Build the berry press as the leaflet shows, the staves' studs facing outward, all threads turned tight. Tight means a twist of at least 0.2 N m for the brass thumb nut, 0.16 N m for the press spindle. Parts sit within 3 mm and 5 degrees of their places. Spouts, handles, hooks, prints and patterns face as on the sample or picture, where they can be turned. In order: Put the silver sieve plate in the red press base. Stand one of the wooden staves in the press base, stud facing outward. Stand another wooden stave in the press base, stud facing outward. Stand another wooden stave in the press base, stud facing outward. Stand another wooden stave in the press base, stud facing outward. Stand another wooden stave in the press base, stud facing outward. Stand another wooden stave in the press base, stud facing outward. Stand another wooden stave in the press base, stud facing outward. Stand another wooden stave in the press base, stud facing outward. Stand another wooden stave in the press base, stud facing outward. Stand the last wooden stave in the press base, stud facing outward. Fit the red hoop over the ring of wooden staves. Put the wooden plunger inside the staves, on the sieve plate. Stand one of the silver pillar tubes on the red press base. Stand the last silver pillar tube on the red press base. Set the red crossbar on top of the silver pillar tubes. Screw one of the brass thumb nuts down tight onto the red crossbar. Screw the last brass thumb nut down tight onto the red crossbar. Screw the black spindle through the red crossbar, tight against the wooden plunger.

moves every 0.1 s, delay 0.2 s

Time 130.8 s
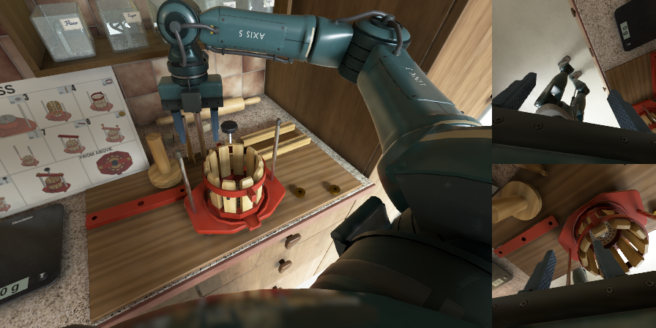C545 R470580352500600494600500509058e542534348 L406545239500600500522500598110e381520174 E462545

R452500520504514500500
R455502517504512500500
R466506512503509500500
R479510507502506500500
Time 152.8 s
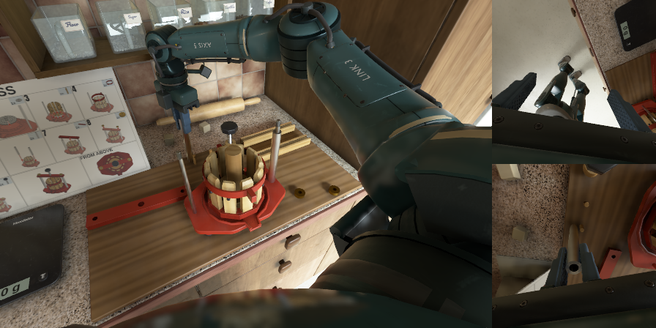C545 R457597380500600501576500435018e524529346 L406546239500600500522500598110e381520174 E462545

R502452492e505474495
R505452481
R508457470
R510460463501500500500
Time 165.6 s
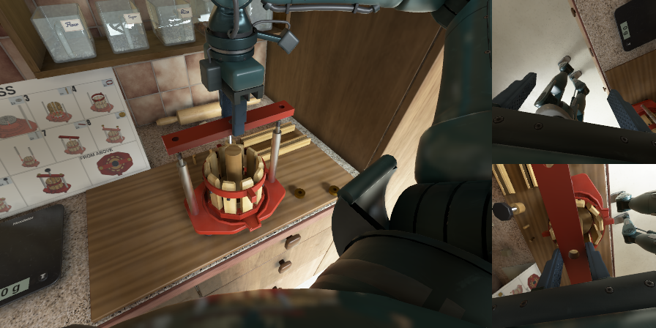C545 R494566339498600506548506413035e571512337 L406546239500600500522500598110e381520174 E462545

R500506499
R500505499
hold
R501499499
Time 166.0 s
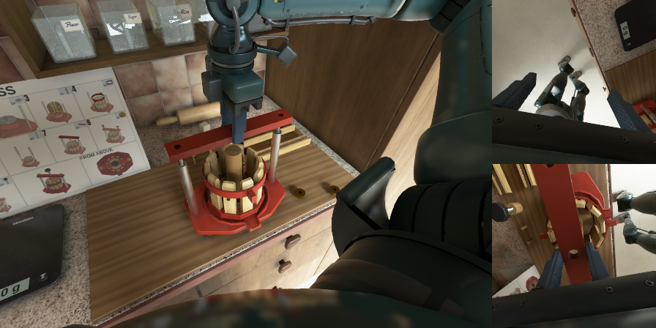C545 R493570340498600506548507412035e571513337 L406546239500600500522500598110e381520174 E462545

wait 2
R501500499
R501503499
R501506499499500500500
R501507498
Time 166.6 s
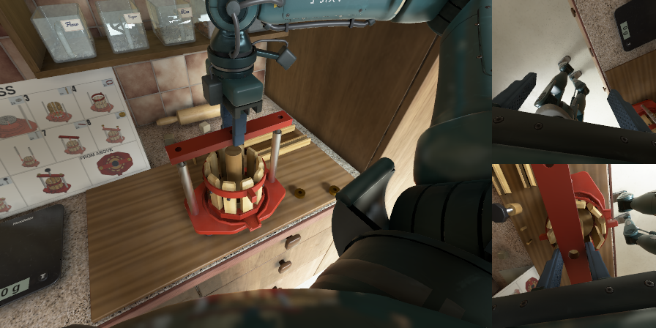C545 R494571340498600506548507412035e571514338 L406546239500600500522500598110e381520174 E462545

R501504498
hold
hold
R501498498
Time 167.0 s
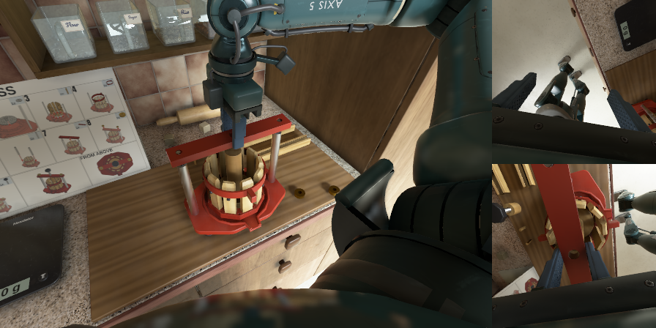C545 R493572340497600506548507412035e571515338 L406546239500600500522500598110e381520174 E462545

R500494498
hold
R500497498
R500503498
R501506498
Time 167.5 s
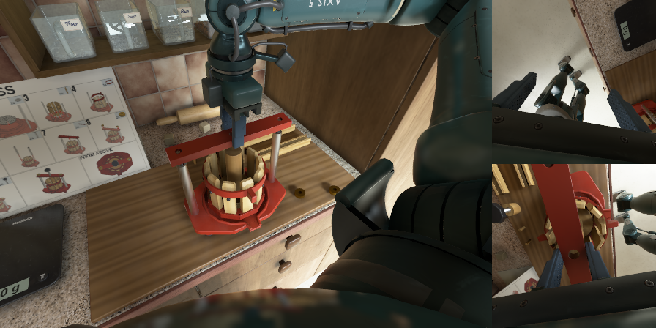C545 R493571340498600506548506412035e570514338 L406546239500600500522500598110e381520174 E462545

hold
hold
R501498498
hold
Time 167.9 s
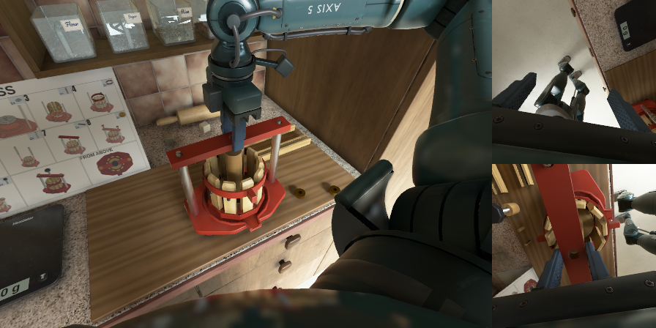C545 R493574340498600506548506412035e571515338 L406546239500600500522500598110e381520174 E462545

hold
R501500499499500499500
R501503499497500498500e497498501
R501505500497500498500e496498501
R501504500497500498500
hold
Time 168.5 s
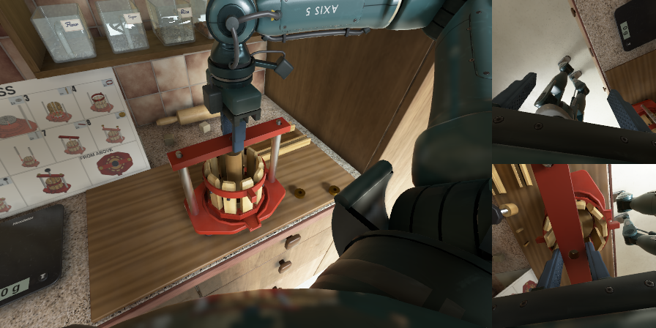C545 R493575340499600503548503412035e569515339 L406546239500600500522500598110e381520174 E462545

hold
hold
R500502500501500500517
hold
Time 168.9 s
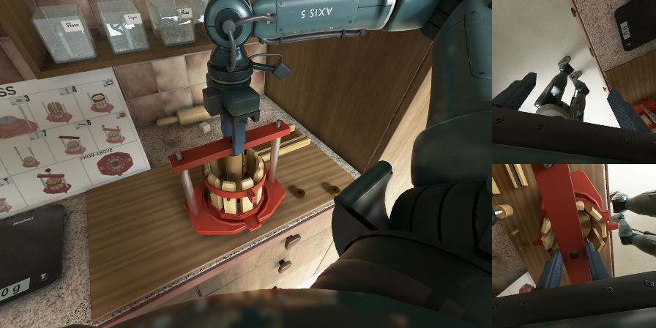C545 R493576340500600501548501412035e569515339 L406546239500600500522500598110e381520174 E462545

hold
hold
hold
hold
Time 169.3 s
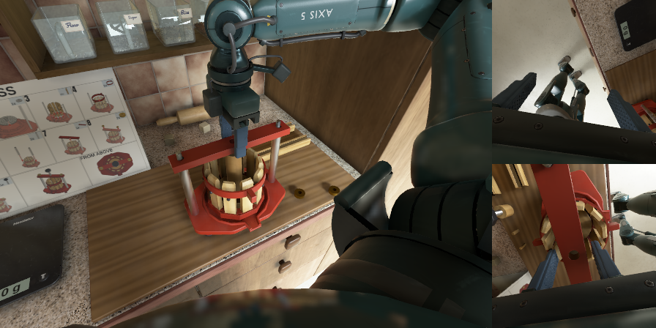C545 R493577340500600502548501412052e569515339 L406546239500600500522500598110e381520174 E462545

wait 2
R501488500
R503477499500499500496
R514477497500493500500
R527485494500487500500
R537493494500484500500
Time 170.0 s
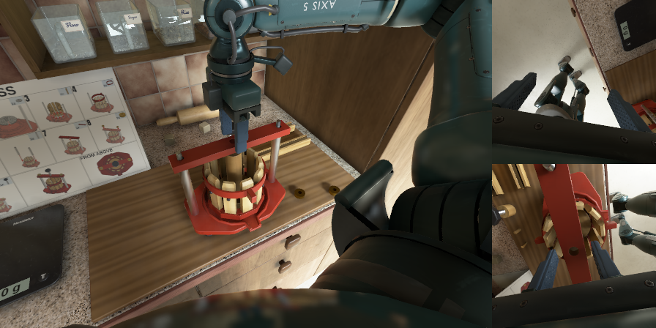C545 R494571339500600502549501413048e572514338 L406546239500600500522500598110e381520174 E462545

R540498496500482499500
R539501498500482499500
R538501499500482499500
R539503500500482500500
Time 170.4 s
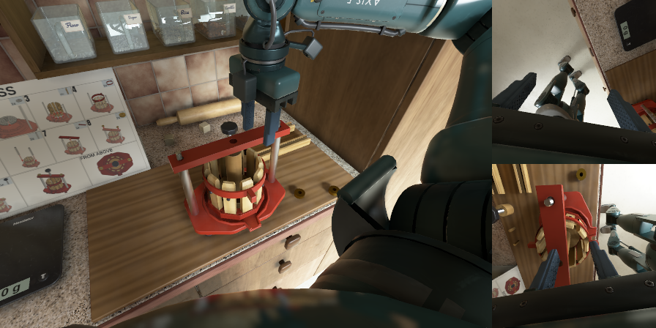C545 R509568338500600502569501427048e586524332 L406546239500600500522500598110e381520174 E462545

R539507501500481500500
R538518503500482499500
R537528505500482499500
R535536506500483499500e523540470
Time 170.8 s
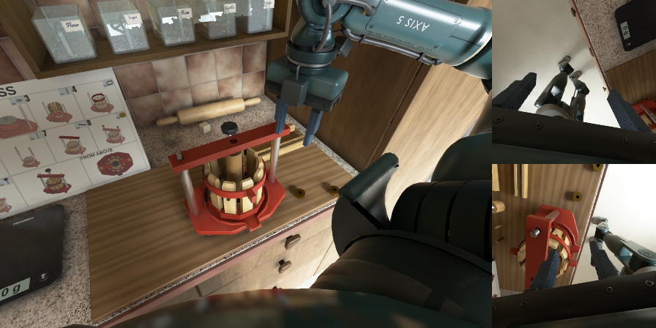C545 R526570338499600501585501448048e599538323 L406546239500600500522500598110e381520174 E462545

R533539508501484499500e521536468
R532540510501484499500e518527467
R533540511501484499500e516517466
R533539512501484500500
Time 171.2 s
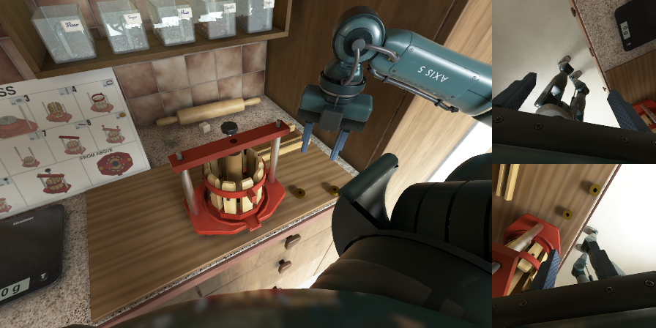C545 R540585341500600501595500470048e608552309 L406546239500600500522500598110e381520174 E462545

R532540513501485500500
R530539514500485499500
R527537513500486499500e505505484
R520530510501490500500e503505488
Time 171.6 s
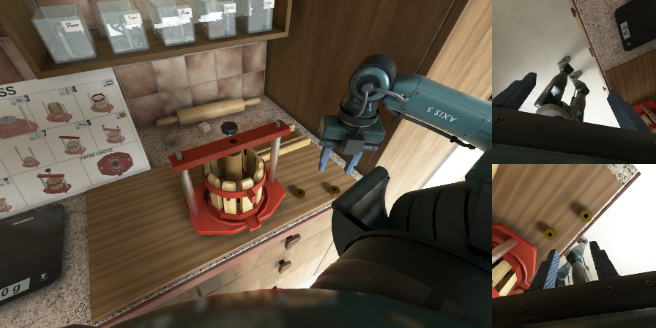C545 R554602346500600501600500492048e613556297 L406546239500600500522500598110e381520174 E462545

R512523505501494500500e502504492
R505512502
R501504501
hold
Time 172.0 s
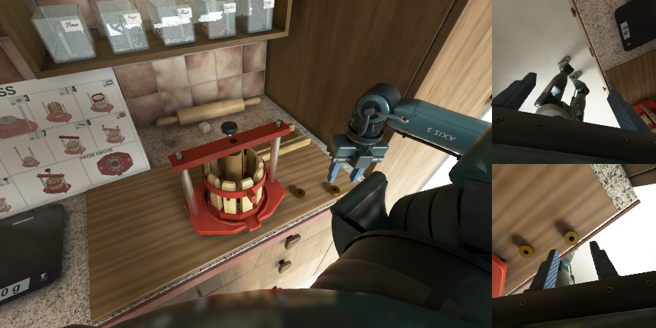C545 R562614349500600501600500505048e614558294 L406546239500600500522500598110e381520174 E462545

hold
R496507501
R493515503e499490510
R495519502e499485511
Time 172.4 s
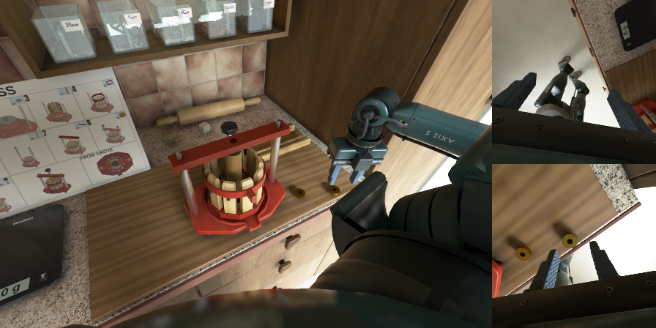C545 R561615350500600501600500505048e614557295 L406546239500600500522500598110e381520174 E462545

R499518501e500485508
R500517500e500488506
R500515500e499489507
R500509501
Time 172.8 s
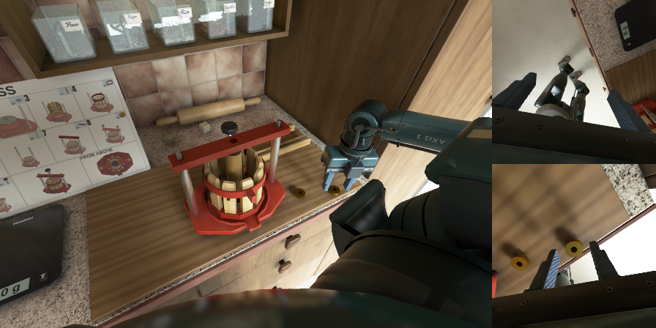C545 R560623350500600501600500505048e613551299 L406546239500600500522500598110e381520174 E462545

hold
hold
R500500499500500500494
hold
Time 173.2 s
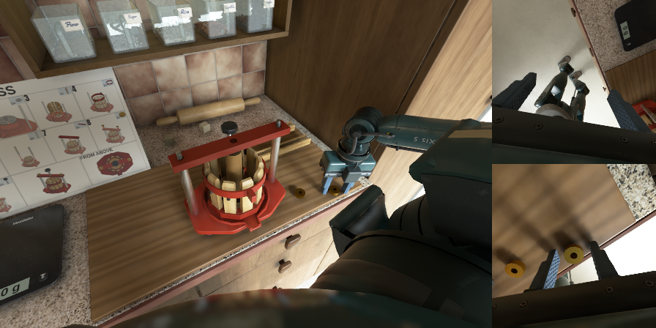C545 R560625350500600501600500505048e613550300 L406546239500600500522500598110e381520174 E462545

R500500500500500500494
hold
R500500500500500500494
hold
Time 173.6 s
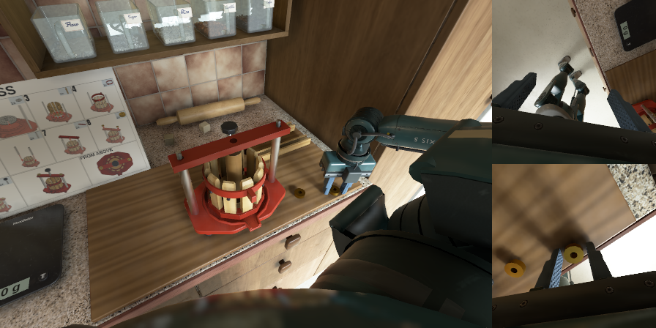C545 R560625350500600501600500505037e613550300 L406546239500600500522500598110e381520174 E462545

R500500500500500500494
hold
R500500500500500500494
hold
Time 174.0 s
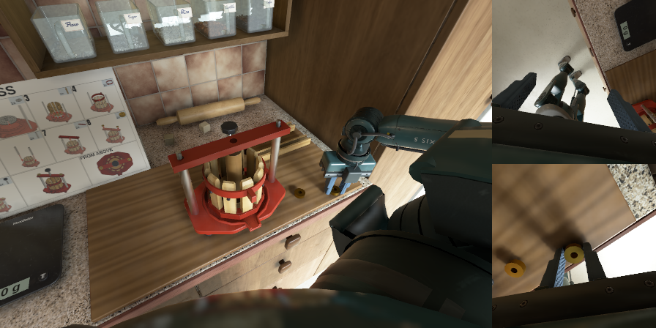C545 R560625350500600501600500505028e613550300 L406546239500600500522500598110e381520174 E462545

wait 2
R498488500500499500500
R495475500500498500500
R489463500500495500500
R484456501500493500500e497501507
R480453501500492500500e494500513
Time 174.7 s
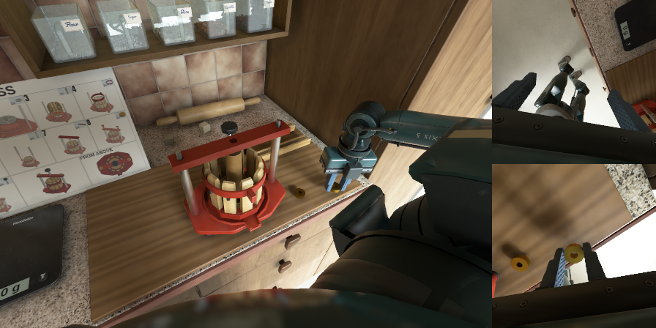C545 R558618350500600501600500507028e613549299 L406546239500600500522500598110e381520174 E462545

R478452501500491500500e492497518
R478452501500490500500e491493521
R478453501500490500500e488491524
R477453501499490500500e485489527
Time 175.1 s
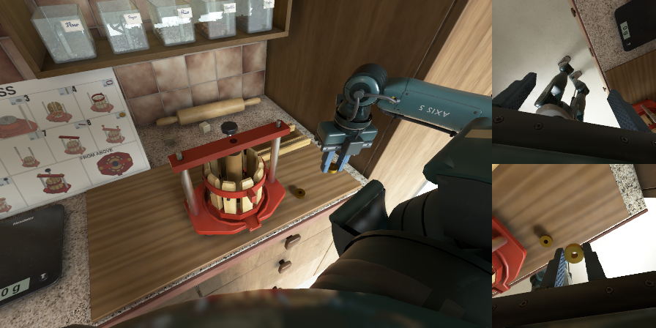C545 R550598351500600502598500520028e610548306 L406546239500600500522500598110e381521174 E462545

R477453502500490500500
R477454502500490500500
R476455501500490500500
R471459501500488500500
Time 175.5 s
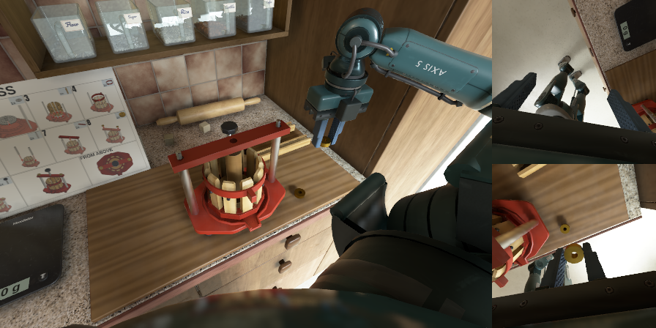C545 R540578351500600502594499534028e604543317 L406546239500600500522500598110e381520174 E462545

R466465502500486499500
R463476503500484499500
R463488502500484500500
R471500502500488501500
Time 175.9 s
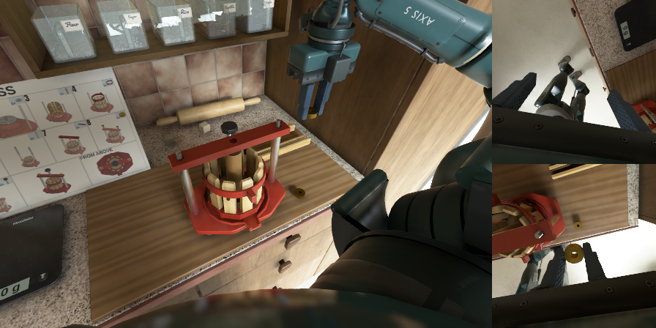C545 R527562352501600502586499551028e593533329 L406546239500600500522500598110e381520174 E462545

R482507501501493501500
R492507501500497500500
R498502500500499500500
R500500500
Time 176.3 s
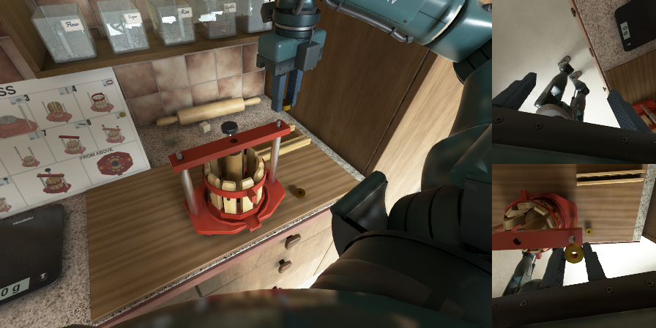C545 R517563352500600502578499563028e587530333 L406546239500600500522500598110e381520174 E462545

hold
R500501500
R500506500
R501511500e504499497
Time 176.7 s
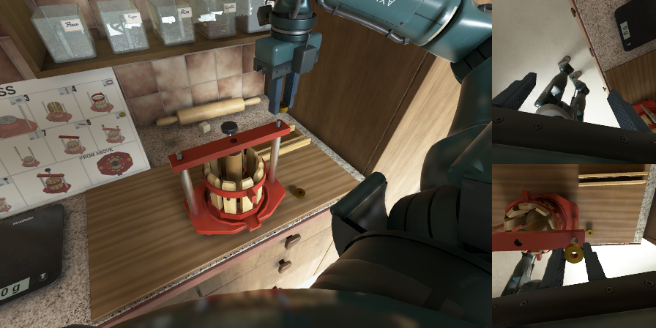C545 R517563352500600502577499563028e587530333 L406546239500600500522500598110e381520174 E462545

R501512500e505501497
R501511499
R500510500
R500509500
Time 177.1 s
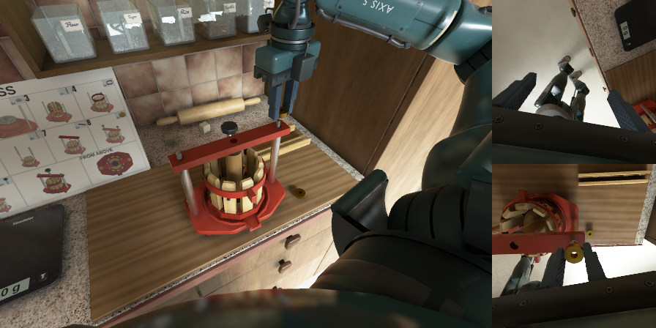C545 R517567352500600502577499563028e588531332 L406546239500600500522500598110e381520174 E462545

R500508500
R500511500
R500512500
hold
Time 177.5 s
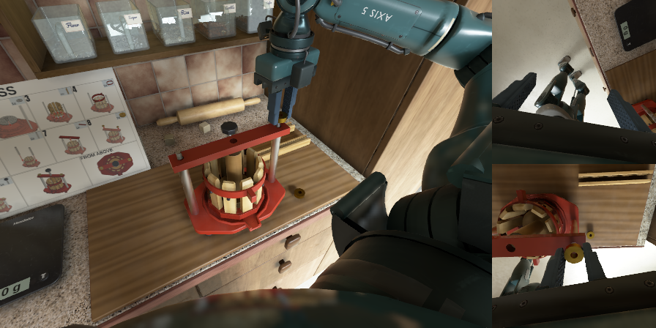C545 R517569353500600503577499563028e589531333 L406546239500600500522500598110e381520175 E462545

hold
R500505500
R500500500
R499498501
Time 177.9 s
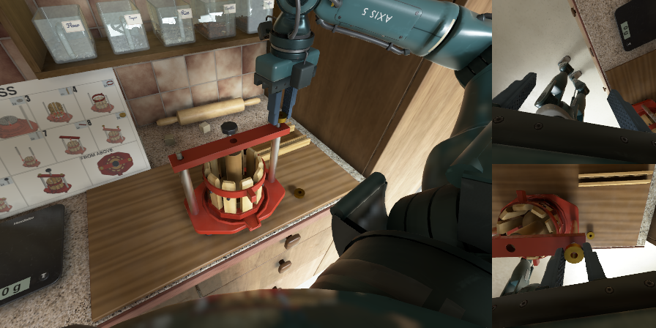C545 R517569353499600503577499563028e588531333 L406546239500600500522500598110e381521175 E462545

hold
R499502500
R500506500
R500508500
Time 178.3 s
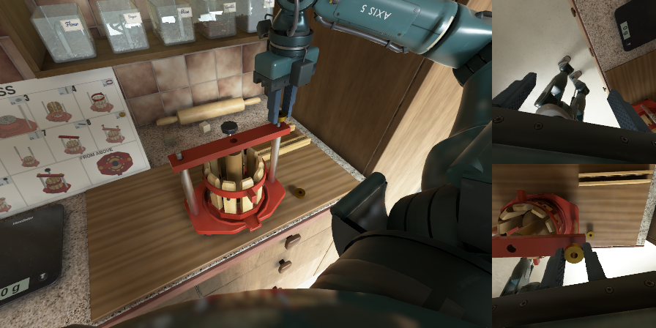C545 R517568352500600501577499563028e588531333 L406546239500600500522500598110e381520174 E462545

R500507500
R500504500
hold
hold
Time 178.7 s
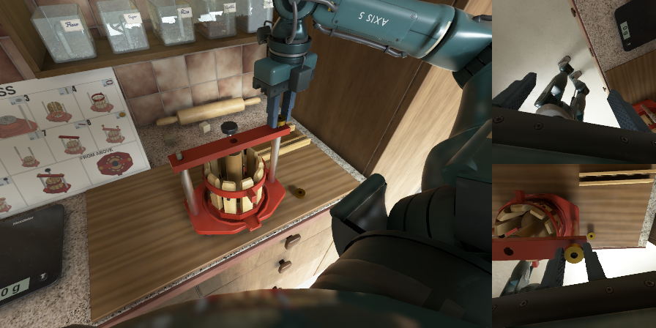C545 R516571353500600502577499563028e588532332 L406546239500600500522500598110e381520174 E462545

R500502500500514500500
R500502500500530500500
R500502500499544501500
R500502500499552501500
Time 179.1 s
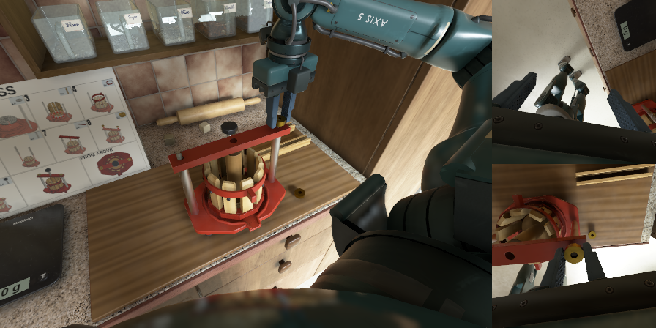C545 R516571353500600502588499547028e588532333 L406546239500600500522500598110e381520174 E462545

R500502500499556501500e503498498
R500502500499556502500
R500501500499556502500
R500501500499557502500
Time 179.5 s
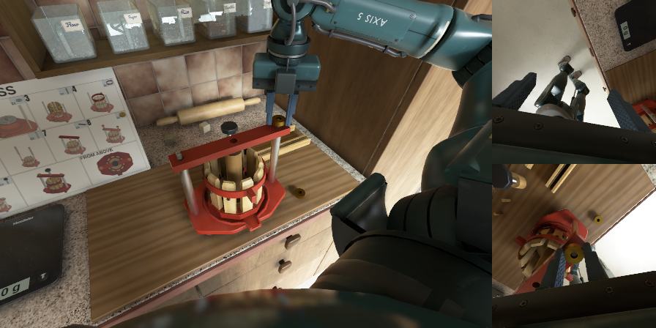C545 R517571353501600502596500472028e588531333 L406546239500600500522500598110e381520174 E462545

R500501500500557502500
R499501500500556501500
R499501500500556501500e501497499
R499501500500556501500
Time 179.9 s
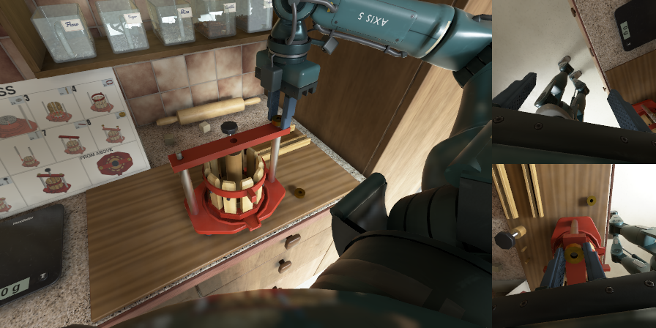C545 R517571353501600501546501411028e588531333 L406546239500600500522500598110e381520174 E462545

R499501500500556501500
R499501500500556502500
R499501500499556502500
R499501500499556502500e500498499
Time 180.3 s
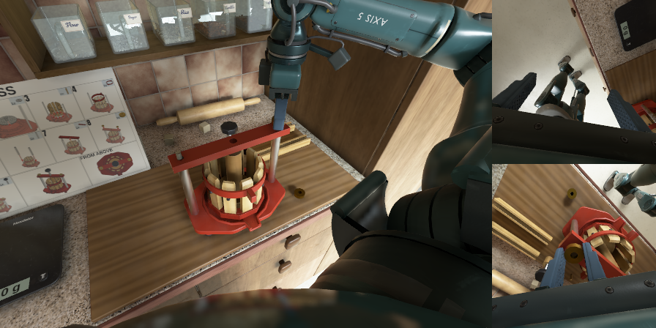C545 R517571352501600502467502405028e588531332 L406546239500600500522500598110e381520174 E462545

R499501500499556501500
R499501500499556501500
R499501500499556502500
R499501500499556502500
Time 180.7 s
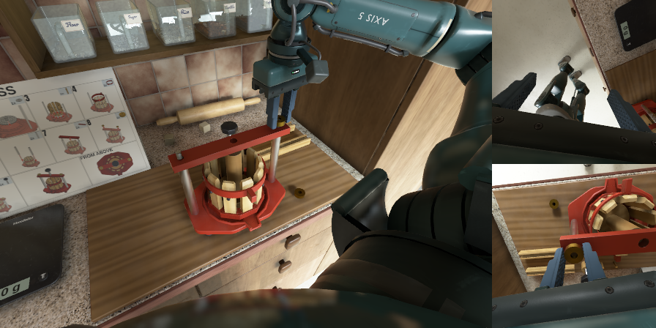C545 R517571352501600502409502458028e588530332 L406546239500600500522500598110e381520174 E462545

R499501500499556502500e503498498
R499501500499556502500
R499501500500556502500
R499501501500556502500
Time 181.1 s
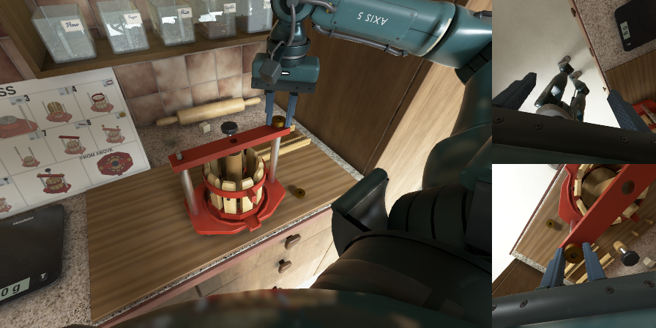C545 R517571352501600502407501537028e588530332 L406546239500600500522500598110e381520174 E462545

R499501501500556502500
R499501501500555502500
R499501500500548502500e502498498
R499500500500539501500
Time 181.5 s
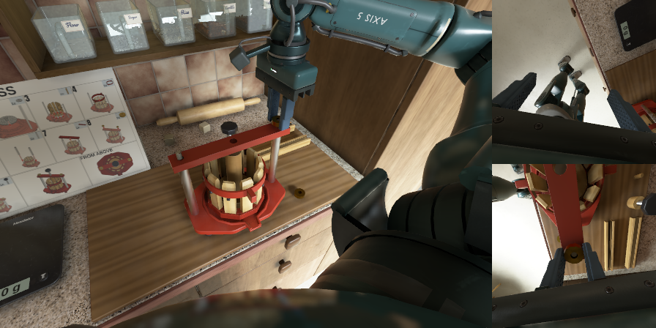C545 R516571352501600501462499593028e588530332 L406546239500600500522500598110e381520174 E462545

R500500500500523501500
hold
hold
hold
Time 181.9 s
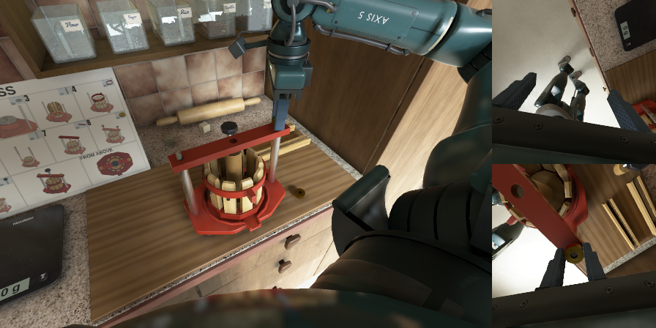C545 R516571352500600502498498600028e589530332 L406546239500600500522500598110e381520174 E462545

R499501500500500500512
hold
hold
hold
R501499500500499500500
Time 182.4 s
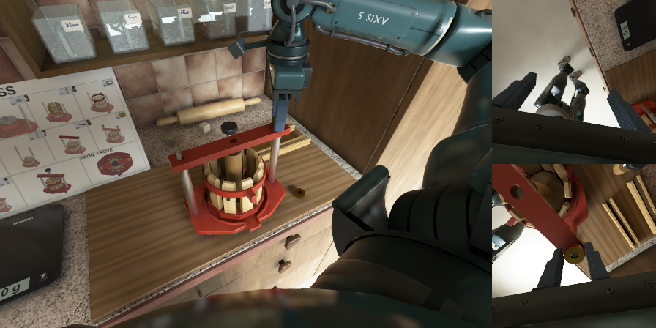C545 R516572352500600502498498600040e588529332 L406546239500600500522500598110e381520174 E462545

R501499500500498500500
R501499500500490500500
R501500500500477500500
R500500500500463499500
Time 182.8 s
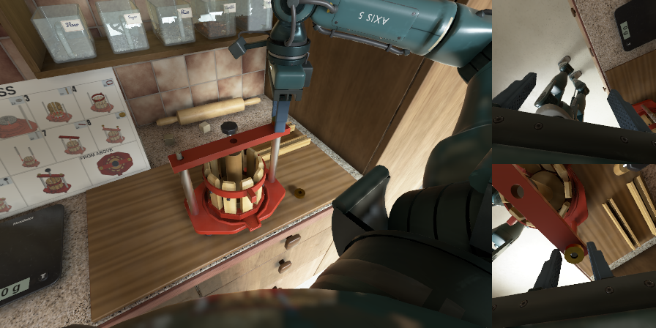C545 R516571352500600502496498600040e588530332 L406546239500600500522500598110e381520174 E462545

R500500500501452499500
R500500500501446499500
R500500500500444500500e501499499
R500500500500443500500
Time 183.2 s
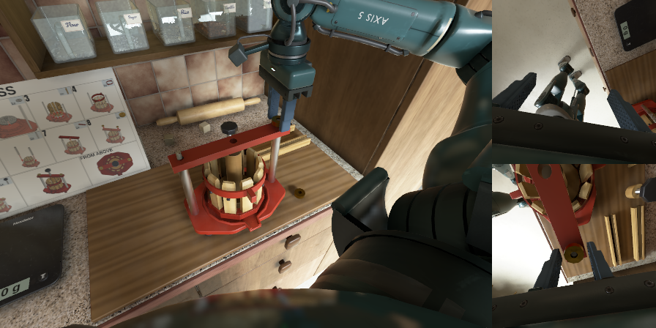C545 R517571352501600502442499582040e588530332 L406546239500600500522500598110e381520174 E462545

R500500500501443500500
R500500500501444499500
R500500500501444499500
R500500500501444499500
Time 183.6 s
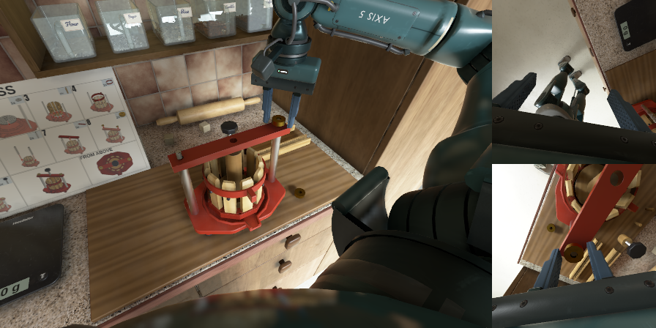C545 R517571352500600501401500513040e588530332 L406545239500600500522500598110e381520174 E462545

R500500500501443500500e501499499
R500500500500443500500
R500500500500444499500
R500501500501444499500
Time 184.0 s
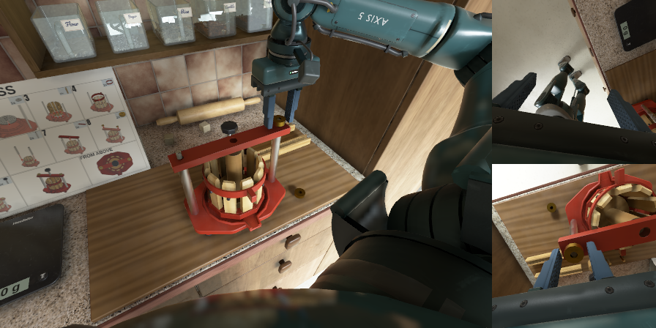C545 R517571352500600502422501437040e588530332 L406546239500600500522500598110e381520174 E462545

R500500500501444500500
R500500500500444499500e501500500
R500499500500443499500
R500500500501443499500
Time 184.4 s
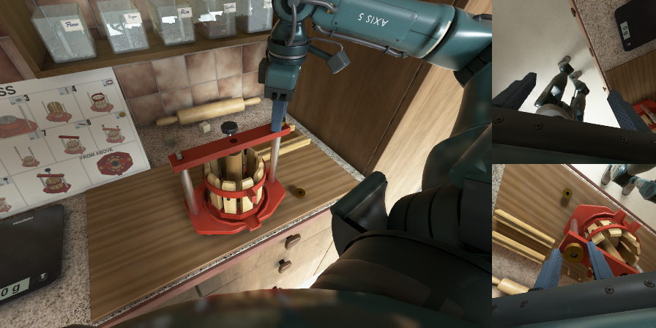C545 R517571352500600501492501400040e588531332 L406546239500600500522500598110e381520174 E462545

R500500500501444500500
R500500500500444500500e501498499
R500500501500444499500
R500500500501443499500
